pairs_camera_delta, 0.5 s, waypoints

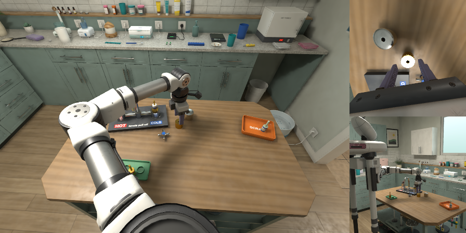R 21 6 756, 1 69 72, 33 68 -66, 55. Base. Head -4 46. Camera 1459, 0 -70 -72

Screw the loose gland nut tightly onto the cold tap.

position x=+0 y=+21 z=+22 rotation rx=+0.0 ry=+0.1 rz=-0.1
